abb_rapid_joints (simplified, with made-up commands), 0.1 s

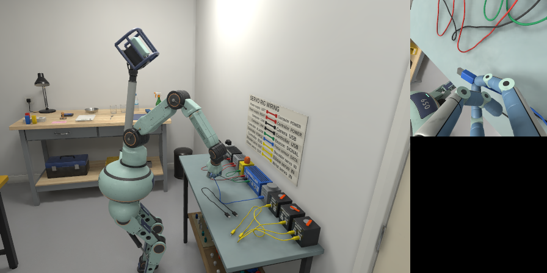R joints 39 36 99 -143 -63 -155, 401 -197 84, 8 53 -85, 5 -85 -53, 13, tips 0 28 102, 5 -2 141, -9 0 144. Torso joints 266. Base. Camera -18 -1521 795, 25 91 -32, 97 -26 3
MoveAbsJ [39.2,35.5,99.1,-143.1,-63.0,-155.4], v10, fine, tool0;
g_MoveTo 12.9;
Set_thumb [0.0,28.3,102.1];
Set_index [5.5,-2.4,140.6];
Set_middle [-9.0,-0.3,143.6];
Set_torso [265.7];
Set_base [0.0,0.0,0.0];

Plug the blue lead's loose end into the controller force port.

MoveAbsJ [40.4,32.2,102.6,-137.5,-58.9,-153.2], v300, fine, tool0;
g_MoveTo 14.7;
Set_thumb [0.0,28.3,102.0];
Set_index [-9.5,-4.0,131.3];
Set_middle [6.8,-1.6,135.2];
